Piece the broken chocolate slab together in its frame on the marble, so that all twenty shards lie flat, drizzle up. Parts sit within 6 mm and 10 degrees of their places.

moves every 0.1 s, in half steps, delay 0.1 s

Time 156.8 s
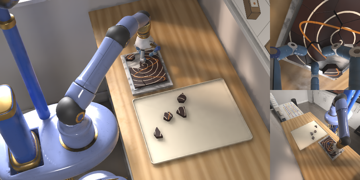C550 R479887625499600499403499475034t500474633i521512632m478512633e457788557

hold
hold
R502500501
hold
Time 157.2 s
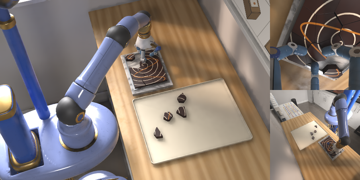C550 R480887625499600499403499475034t500474633i521512632m478512633e458788557

hold
Rt500506497i496496497m505494496
Rt500502499i498499499m502498499
R500498500t500499500i501500500m499500500
Rt500498500i501501500m499501500
Rt500497500i502501500m498501500
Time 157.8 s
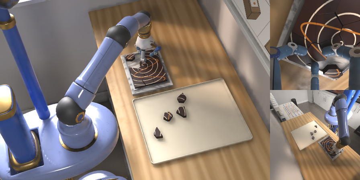C550 R480887625499600499403499475034t500474633i521512632m478512633e458788557

Rt500496500i504502500m497502500
Rt500498500i504502500
hold
R500498500
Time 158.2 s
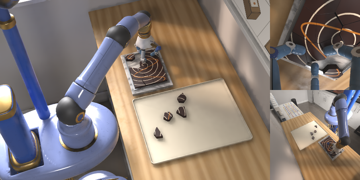C550 R480887625499600499403499475041t500470632i524514632m475514633e458788557

R500488500
R501478496500502500500
R508476484500512500500
R521478465500528500500
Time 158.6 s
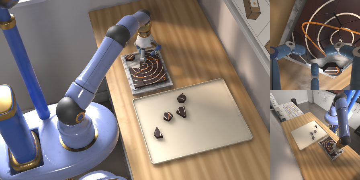C550 R480885625499600499403499475043t500470633i526514632m475514633e457786556

R539482435500554500500
R555486407501578498500
R564492395501586498500
R564496395500588500500
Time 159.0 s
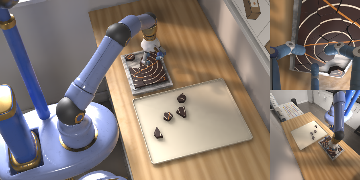C550 R489881612500600500401500514043t500470633i526514632m475514633e459777548

R562498394499588502500
R562500394500588500500
R562502394500588500500
R564504395500588500500
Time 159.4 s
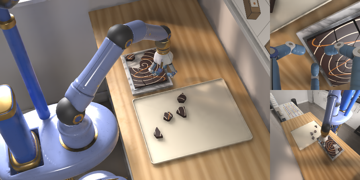C550 R503881589500600501432499573043t500470633i526514632m475514633e462769538

R564506395500588500500
R560508400497582501500
R545510425498562499500
R526510454500538500500
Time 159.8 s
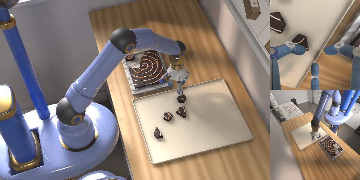C550 R517882566500600501492499600043t500470633i526514632m475514633e466768530

R512504479500518500500
hold
hold
hold
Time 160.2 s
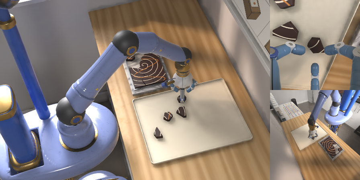C550 R521883560500600501510499599043t500470633i526514632m475514633e467768528

R500516500
R498530499
R498532499
R500526500
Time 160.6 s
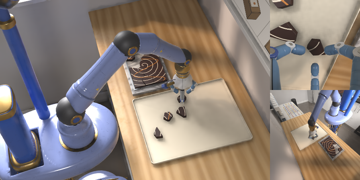C550 R521887560500600501510499599043t500470633i526514632m475514633e468770529

R500518500
R500512500
hold
R500500500
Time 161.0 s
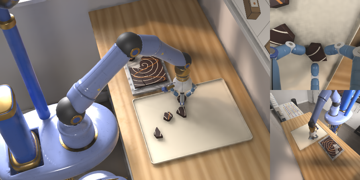C550 R521891560500600501510499599043t500470633i526514632m475514633e470772530

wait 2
Rt500503500i496498500m505497500
Rt500508500
Rt500506500i496498500
Rt500504500i496498500m504498500
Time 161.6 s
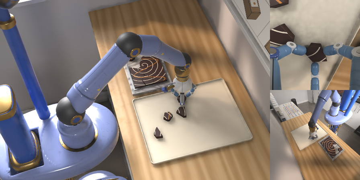C550 R521891560500600501510499599037t500473633i523513633m478513633e470772530

Rt500498500i499500500m501499500
Rt500501498i496498498m504498497
Ri495497497m505497496
Rt500503498m506497497
R500496500t500504499i494497498
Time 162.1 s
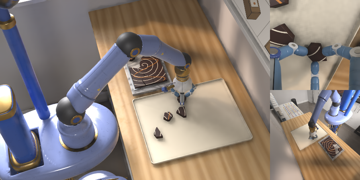C550 R521891560500600501510499599033t500475632i521512632m480511632e470772530

R500488500t500505498i493497497m506497497e491494507
R500478500i493496496m507496497e488488504
R497468501t500506497i492496495m507495496
R492464506498492499500i491495495m508495496
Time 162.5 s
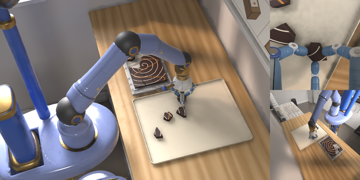C550 R521889560500600501510499600032t500475632i521512633m480512632e468771530

R483464518498480499500t500507497m509494495
R461472539500456500500i490495495
R435478566499428502500
R421484583499412502500
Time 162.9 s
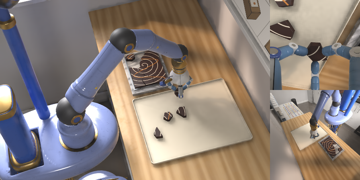C550 R516882565501600501492499600032t500475633i522512633m481512633e464766530

R417492588500408500500
R415496587500408500500
R415498587499408502500
R415500587501408503500
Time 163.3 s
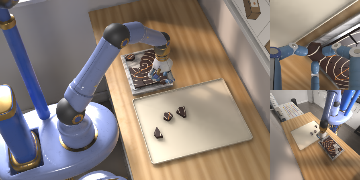C550 R498879583500600500430500572032t500475633i521512633m481512633e459764534

R417502588502408501500
R416502585502408501500
R416502585502408501500
R428504573500422500500
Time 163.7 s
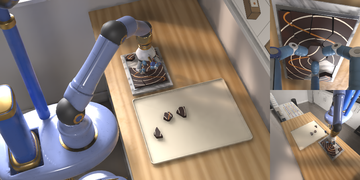C550 R479880602500600500400500508032t500475633i521512633m481512633e456767541

R453504549500446500500
R474504525502472501500
R490502509502490501500
Rt500507496i490495494m508493495
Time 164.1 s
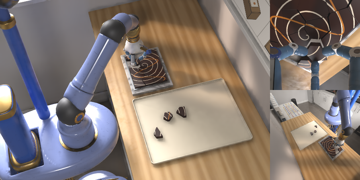C550 R467881613500600500406500465032t500475633i521512633m481512633e455771547

hold
hold
hold
R498506499500502500500
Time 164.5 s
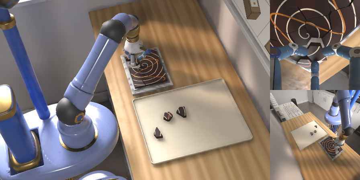C550 R467881614499600500407500464032t500475633i521512633m480511633e455771547

R498514499501504503500
R498518499
R500518500
R500518500
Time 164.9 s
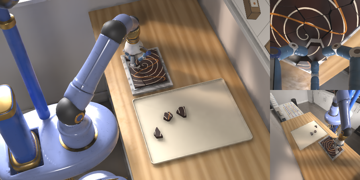C550 R466883614498600501406499466032t500475633i521512633m480511633e456773548

R500518500
R503512497
R504506495
R504502495
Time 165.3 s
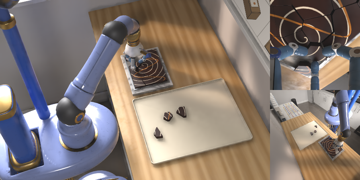C550 R467887613498600501406499466032t500475633i521512633m480511633e456775549

R505500498
Re492498504
hold
hold
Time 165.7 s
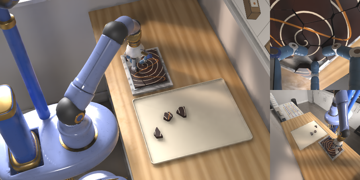C550 R468887613498600501406499466032t500475633i521512633m480511633e456775549

hold
Rt500505497i493496496m506495496
Rt500502499i497498499m502498499
Rt500499500i501500500m499500500
R501498498t500498500i501501500m499501500
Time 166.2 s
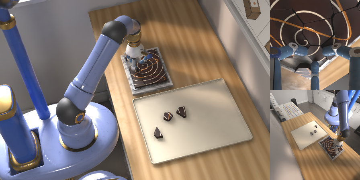C550 R468887613498600501406499466032t500475633i521512633m480511633e456774549

Rt500497500i502501500m498501500
Rt500496500i504503500m495503500
Ri503502500
hold
